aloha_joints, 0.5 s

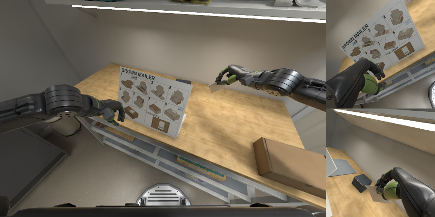R joints 115 75 -115 115 53 -27 59, 546 -273 1119, 43 29 -85, 87 11 48, 0, tips 16 43 124, 24 53 125, 7 55 125, -10 42 56, -22 42 51. L joints 88 69 -82 139 68 -73 53, 374 192 1037, -5 2 -100, -94 34 6, 11, tips 15 -34 125, 23 -60 125, 6 -60 125, -10 -40 66, -22 -39 59. Torso joints 456. Base. Head 0 48. Camera 101 -1 1424, 67 0 -74, 0 -100 0
[1.539, 1.196, -1.429, 2.426, 1.184, -1.282, 0.932, 0.11, 0.015, -0.034, 0.125, 0.023, -0.060, 0.125, 0.006, -0.060, 0.125, -0.010, -0.040, 0.066, -0.022, -0.039, 0.059, 2.014, 1.314, -2.016, 2.013, 0.931, -0.476, 1.034, 0.00, 0.016, 0.043, 0.124, 0.024, 0.053, 0.125, 0.007, 0.055, 0.125, -0.010, 0.042, 0.056, -0.022, 0.042, 0.051, 0.456, 0.000, 0.000, 0.000, -0.002, 0.837]

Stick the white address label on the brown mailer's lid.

[1.540, 1.192, -1.429, 2.428, 1.183, -1.286, 0.937, 0.11, 0.015, -0.034, 0.125, 0.023, -0.060, 0.125, 0.006, -0.060, 0.125, -0.010, -0.040, 0.066, -0.021, -0.039, 0.060, 2.015, 1.317, -2.016, 2.014, 0.934, -0.474, 1.030, 0.00, 0.017, 0.055, 0.120, 0.022, 0.047, 0.123, 0.006, 0.049, 0.122, -0.011, 0.042, 0.056, -0.021, 0.042, 0.051, 0.456, -0.001, -0.004, -0.004, -0.002, 0.836]
